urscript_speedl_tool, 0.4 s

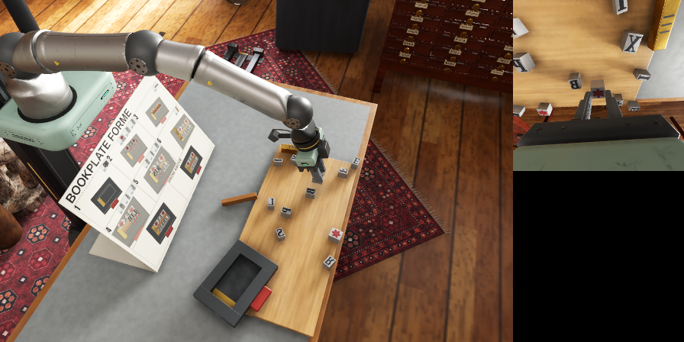R 147 865 629, 33 94 -10, 29 0 96, 25. Base. Camera 927, -2 80 59, 100 3 0

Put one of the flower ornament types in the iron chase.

speedl(in_tool([0.053, -0.170, -0.078, -0.20, 0.10, -0.66]), a=5)
rq_move(209)
set_base([0.000, 0.000, 0.000])
